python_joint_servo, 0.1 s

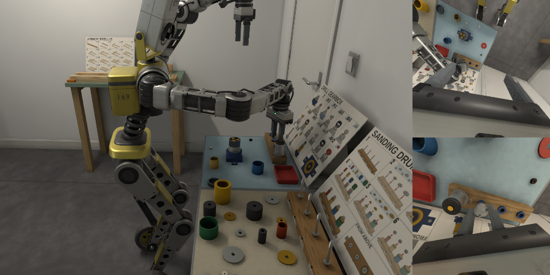R joints 86 29 -86 73 86 -91 24, 543 -167 82, 0 0 -100, -33 95 0, 31. L joints 151 -17 -138 38 -9 110 -139, 401 -47 452, 0 0 -100, 0 100 0, 110. Torso joints 372. Base. Camera 83 -1243 613, 13 89 -43, 99 -15 0
right.servo_j([1.499, 0.509, -1.501, 1.267, 1.499, -1.585, 0.423])
right.gripper.move(0.031)
left.servo_j([2.633, -0.288, -2.405, 0.658, -0.152, 1.916, -2.423])
left.gripper.move(0.110)
torso.move(0.372)
base.move(0.000, 0.000, 0.000)

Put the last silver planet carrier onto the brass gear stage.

right.servo_j([1.545, 0.579, -1.463, 1.417, 1.535, -1.661, 0.503])
right.gripper.move(0.000)
left.servo_j([2.633, -0.289, -2.405, 0.657, -0.152, 1.916, -2.422])
